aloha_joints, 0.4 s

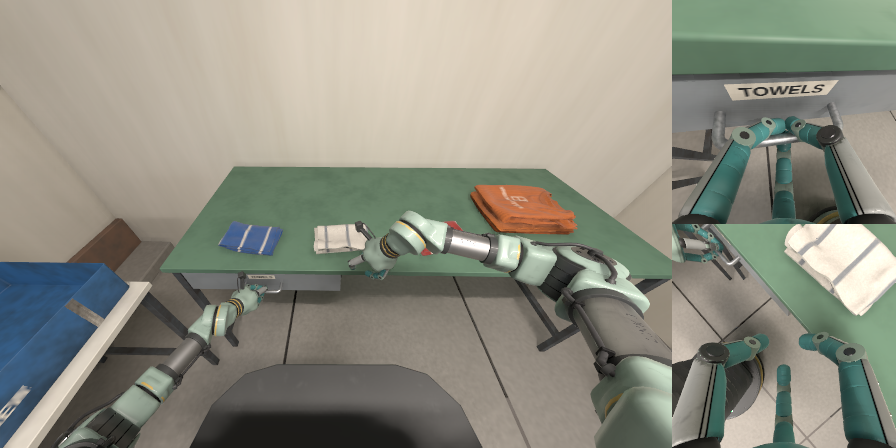R joints 69 37 -82 110 -141 76 -56, 524 -78 921, 31 35 -88, 35 -91 -24, 40, tips 0 -28 147, 24 14 147, -24 14 146. L joints 11 32 -28 80 -159 28 -51, 570 282 711, 77 -21 -60, 16 -85 51, 3, tips 0 10 148, 5 -3 147, -10 -6 147. Torso joints 422. Base. Head 0 42. Camera 109 0 1464, 74 0 -67, 0 -100 0
[0.190, 0.556, -0.487, 1.398, -2.770, 0.489, -0.894, 0.02, 0.000, 0.010, 0.148, 0.005, -0.003, 0.147, -0.010, -0.006, 0.147, 1.199, 0.653, -1.439, 1.914, -2.460, 1.328, -0.974, 0.28, 0.000, -0.028, 0.147, 0.024, 0.014, 0.147, -0.024, 0.014, 0.146, 0.422, 0.000, 0.000, 0.000, 0.001, 0.733]

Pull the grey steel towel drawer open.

[0.187, 0.557, -0.486, 1.401, -2.771, 0.489, -0.893, 0.32, 0.000, -0.022, 0.123, -0.033, 0.019, 0.107, 0.028, 0.017, 0.110, 1.199, 0.653, -1.439, 1.917, -2.461, 1.329, -0.972, 0.28, 0.000, -0.028, 0.147, 0.024, 0.015, 0.147, -0.024, 0.014, 0.146, 0.422, 0.000, 0.000, 0.000, 0.002, 0.733]
